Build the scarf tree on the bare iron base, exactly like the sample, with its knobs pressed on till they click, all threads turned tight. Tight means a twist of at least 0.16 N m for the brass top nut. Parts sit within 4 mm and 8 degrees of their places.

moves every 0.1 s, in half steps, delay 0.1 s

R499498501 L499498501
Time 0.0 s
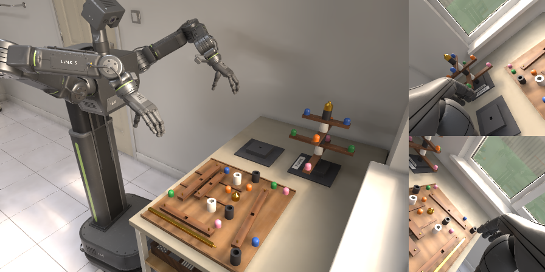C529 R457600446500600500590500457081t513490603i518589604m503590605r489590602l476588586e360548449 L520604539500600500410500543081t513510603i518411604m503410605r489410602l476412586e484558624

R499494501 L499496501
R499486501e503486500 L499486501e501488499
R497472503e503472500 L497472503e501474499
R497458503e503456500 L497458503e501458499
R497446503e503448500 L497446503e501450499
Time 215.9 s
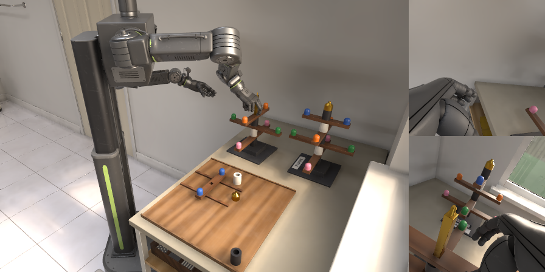C529 R549623533518596522579500438049t513508604i520570605m505570605r492534553l482533548e513541472 L505634606565551443442484420081t513510603i518411604m503410605r489410602l476412586e387611606

R458504383506492497500l501500501e468490382
R459546384507488496500l501500501
R458576391510486496500r500500501e457560381
R460590400511486495500e441596374 Le501502499
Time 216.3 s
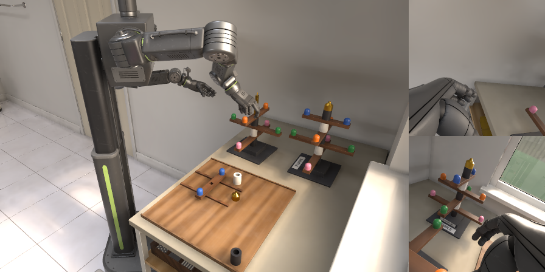C529 R543624514519595526582500443050t513508604i520570605m505570605r492534555l482533550e507543451 L504634606565551443442484420081t513510603i518411604m503410605r489410602l476412586e387611606

R462596404510486493500e422614370
R465598404512486492500e406610380
R465600404512486492500e397598397
R466602406510486493500e394586413
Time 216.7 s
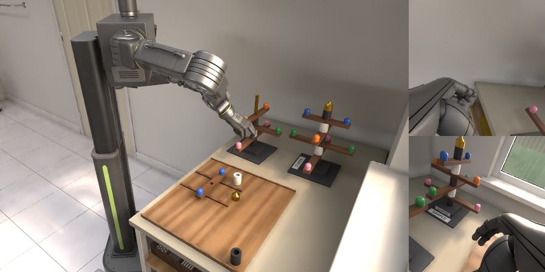C529 R538638500519592533586501449050t513508604i520570605m505570605r492534556l483533550e498557435 L505634606565551443442484420081t513510603i518411604m503410605r489410602l476412586e387611606

R467602407509488495500e397576432
R471598417506490495500e419560455
R478588436504494496500e441550476
R484566460e463538490
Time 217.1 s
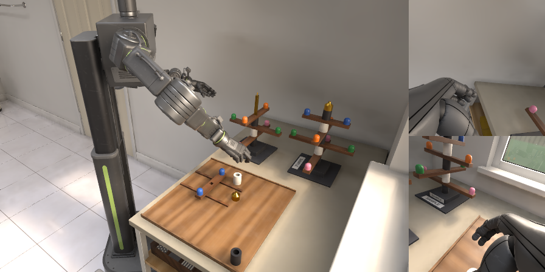C529 R532656484519590540590500455050t513508604i520570605m505570605r492534556l483533550e481570423 L504634606565551443442485420081t513510603i518411604m503410605r489410602l476412586e387611606

R491538481
R496514493
R497502500500500500500
hold
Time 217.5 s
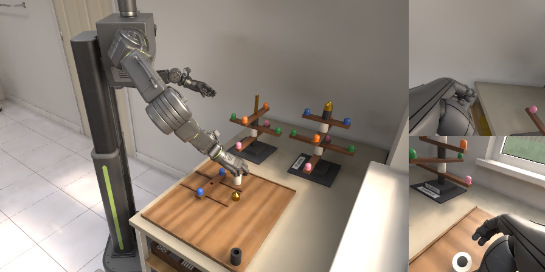C529 R530664479520589541590500457050t513508604i520570605m505570605r492534556l483533550e476575422 L505634606565551443442485420081t513510603i518411604m503410605r489410602l476412586e387611606

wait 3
R501498501
hold
R500498503
hold
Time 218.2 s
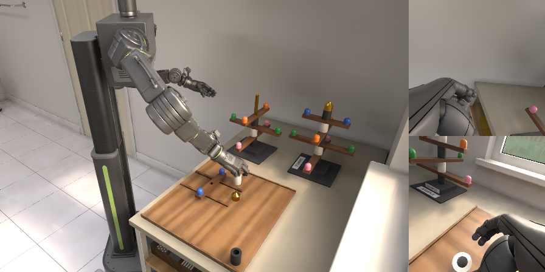C529 R531664479519589541590500457050t513508604i520570605m505570605r492534556l483533550e476575422 L505634606565551443442485420081t513510603i518411604m503410605r489410602l476412586e387611606

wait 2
R501516507t500503500i500497500m500497500
R505534511t500505500i500495500m500495500
R507548516m500495500
R505550514t499505500i500495500m500494500
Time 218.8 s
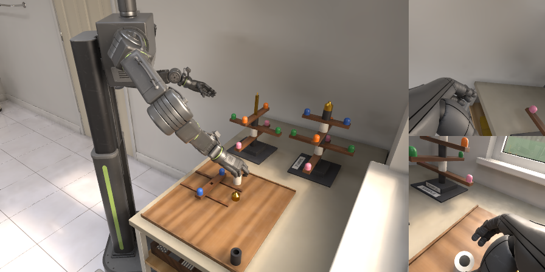C529 R531668480519589541590500457044t513511604i520567605m505567606r492534556l483533550e478579424 L504634606565551443442485420081t513510603i518411604m503410605r489410602l476412586e387611606

R504540510t499504500i500495500m500495500
R501526507t500504500i500495500m500494500
Rt500504500i500495500m500494500
Rt500504500i500495500m500494500
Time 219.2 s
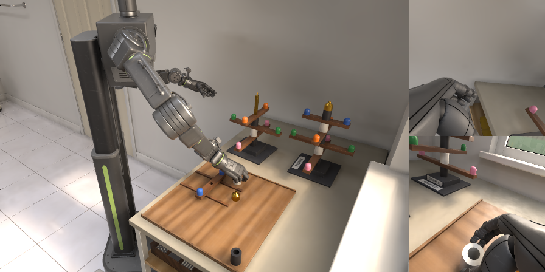C529 R532674482519589541590500457033t513515605i520561605m505561606r492534556l483533550e479583427 L505634606565551443442485420081t513510603i518411604m503410605r489410602l476412586e387611606

Rt500504500i500495500m500494500
Rt500499500i500495500m500499500
Ri500495500
Ri500494500m500500499
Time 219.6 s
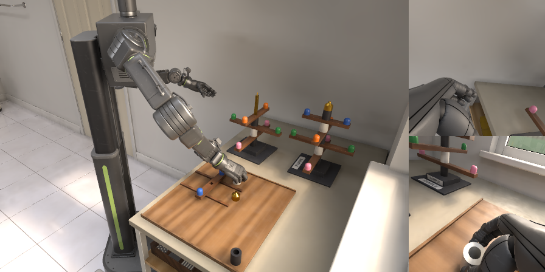C529 R532674482519589541590500457028t513516605i520556606m505557606r492534556l483533550e479583427 L505634606565551443442485420081t513510603i518411604m503410605r489410602l476412586e387611606

Rt500507499i499499499m500496499
R499494501t501513498i499498499m500494498r500500498l500500498
R501472507t501510499i499499499e493492490
R505444517t500509498i499496499m500494498r500500497
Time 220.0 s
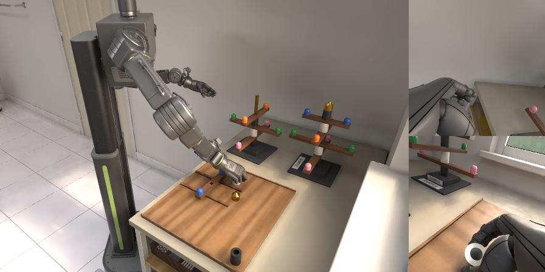C529 R532674482519589541590500457024t513518604i520553605m506556605r492534555l482533549e479582427 L505634606565551443442485420081t513510603i518411604m503410605r489410602l476412586e387611606

R512414536500498500500t500510498i499495499m499493498l500500498
R518394551500496500500t500511497i499495498m499492497r500500498
R522384564500494500500t500512497r500500498l501500498e527456499
R526380571500492500500t500514497i500495498m500492497r500500498l501501498e535454505
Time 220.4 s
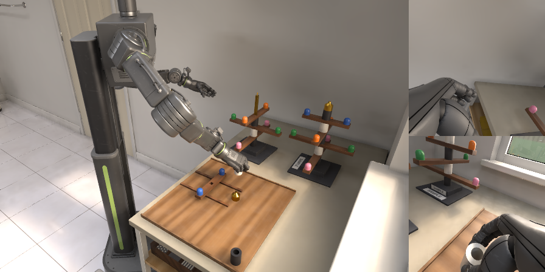C529 R534662487519589541590500457023t513518604i519552605m505556605r492534552l482533547e479578425 L505634605565551443442485420081t513510603i518411604m503410605r489410602l476412586e387611606

R528382576500490500500t500516497i500494499m500491497r500500498e539456512
R529384577501490499500t500516496r500500498l500500498e542458518
R529384577501490499500r500500498l500500498e543458522
R529386577500490500500i499494498m500490496r500500498e549456531
